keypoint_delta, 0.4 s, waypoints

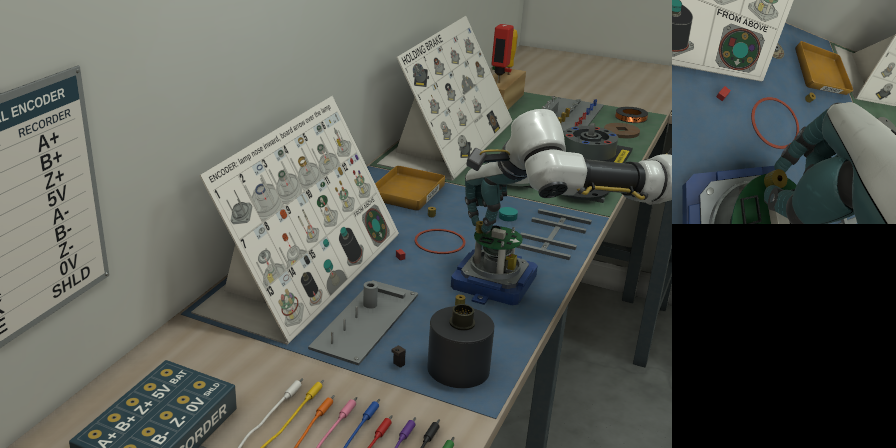R 256 686 1326, 0 100 0, -45 0 90, 5, tips 15 33 124, 16 61 125, 7 45 63, -11 43 56, -22 42 51. Base. Camera 797, 0 46 89, 100 0 0

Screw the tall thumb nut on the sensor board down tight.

R501495501517501513482501487t500497500i500503500m500499502r500499502l500499501 B500500500
